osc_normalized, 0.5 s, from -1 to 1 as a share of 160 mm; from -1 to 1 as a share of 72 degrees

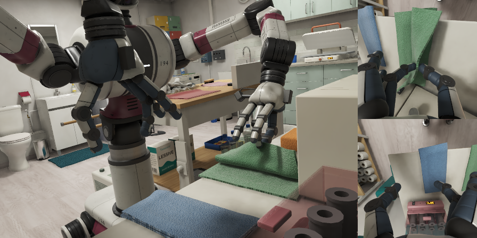R 551 -310 1001, -1 0 -100, 0 100 0, 72, tips 0 -46 145, 23 103 129, 0 44 147, -23 103 129. L 587 41 888, 2 -46 -89, -3 89 -46, 1, tips 0 11 143, 23 -78 145, 0 -8 145, -23 -78 145. Camera 936 -527 1103, -73 65 -20, 68 72 -12

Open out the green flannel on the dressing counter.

[0.000, 0.001, 0.000, 0.000, 0.000, 0.000, -0.14, 0.000, 0.000, 0.000, 0.000, 0.000, 0.000, 0.000, 0.000, 0.000, 0.000, 0.000, 0.000, -0.012, 0.428, -0.067, 0.116, 0.004, -0.005, 1.00, 0.000, 0.000, 0.000, 0.000, 0.000, 0.000, 0.000, 0.000, 0.000, 0.000, 0.000, 0.000]
